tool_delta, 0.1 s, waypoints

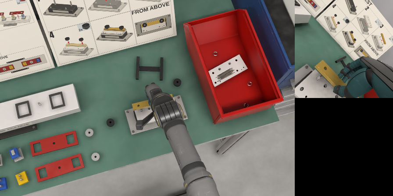R 26 1176 357, 1 100 -2, -26 2 97, 15, tips 13 24 104, 20 51 105, 5 51 105. Base. Camera 1264, 1 95 30, 100 -1 0

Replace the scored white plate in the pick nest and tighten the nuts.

R493492503500500497486t502521493i498489496m499490495 B500500500
